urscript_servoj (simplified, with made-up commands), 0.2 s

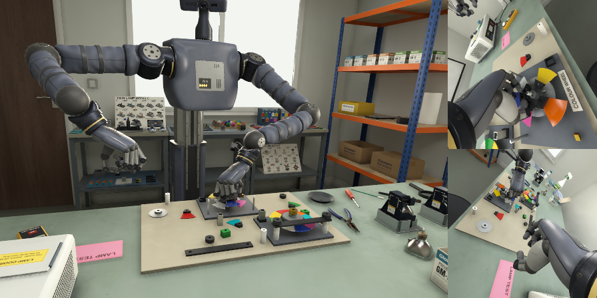R joints 34 88 -54 105 120 -53 -71, 401 -382 187, 0 0 -100, 34 94 0, 18, tips 17 24 107, 17 70 108, 6 44 74, -10 40 66, -21 39 60. L joints 54 24 -94 100 49 -42 -5, 401 -52 44, 13 3 -99, -7 100 2, 10, tips 18 -29 107, 18 -64 108, 6 -44 69, -10 -41 61, -21 -39 55. Torso joints 778. Base. Camera 1148 -489 444, -85 47 -24, 47 88 3
right: servoj([0.5986, 1.5443, -0.9467, 1.8361, 2.1026, -0.9217, -1.2335])
right: rq_move(208)
right: set_thumb([0.017, 0.024, 0.107])
right: set_index([0.017, 0.070, 0.108])
right: set_middle([0.006, 0.044, 0.074])
right: set_ring([-0.010, 0.040, 0.066])
right: set_little([-0.021, 0.039, 0.060])
left: servoj([0.9444, 0.4227, -1.6465, 1.7503, 0.8479, -0.7359, -0.0809])
left: rq_move(229)
left: set_thumb([0.018, -0.029, 0.107])
left: set_index([0.018, -0.064, 0.108])
left: set_middle([0.006, -0.044, 0.069])
left: set_ring([-0.010, -0.041, 0.061])
left: set_little([-0.021, -0.039, 0.055])
set_torso([0.778])
set_base([0.000, 0.000, 0.0000])

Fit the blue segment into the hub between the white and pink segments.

right: set_thumb([0.018, 0.025, 0.107])
right: set_index([0.017, 0.069, 0.108])
right: set_ring([-0.010, 0.041, 0.065])
right: set_little([-0.021, 0.039, 0.059])
left: servoj([0.9416, 0.4207, -1.6478, 1.7448, 0.8461, -0.7331, -0.0829])
left: rq_move(238)
left: set_thumb([0.018, -0.031, 0.106])
left: set_index([0.019, -0.060, 0.106])
left: set_ring([-0.010, -0.041, 0.060])
left: set_little([-0.021, -0.039, 0.056])
